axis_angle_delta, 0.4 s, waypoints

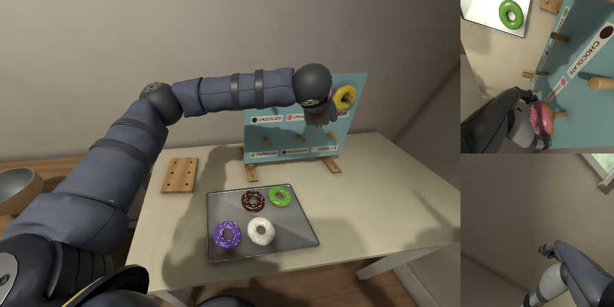R 473 -429 471, 100 2 -1, 2 -100 -3, 96, tips 15 -12 123, 21 106 124, 4 106 125, -13 107 122, -28 104 102. L 666 -16 313, 99 -12 -1, 5 31 95, 67, tips 15 -6 125, 24 -88 126, 6 -88 125, -10 -41 61, -22 -40 55. Head 24 42. Camera 126 34 532, 68 30 -67, 41 -91 0

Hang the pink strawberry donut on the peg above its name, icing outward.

right position: 0.0 0.0 0.0
left position: 1.9 1.1 -0.7; rotation: 0.02 0.01 1.00 1.2; gripper: 5.3; thumb: -0.1 -0.3 0.0; index: 0.0 0.2 0.0; middle: 0.0 0.1 0.0; ring: 0.0 0.0 0.1; little: 0.0 0.0 0.0
head: -0.2 0.0
